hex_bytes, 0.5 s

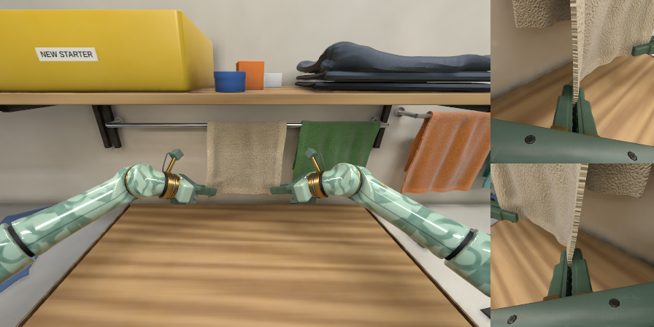R 92 313 505, -72 44 53, 62 6 79, 3. L -104 318 506, 70 46 54, 63 -5 -77, 3. Base. Head 0 24. Camera 463, 0 41 91, 100 0 0

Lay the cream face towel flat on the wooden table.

7BB5A35FA88277E863FFF7A8A5561976E790795FFF800800800800800
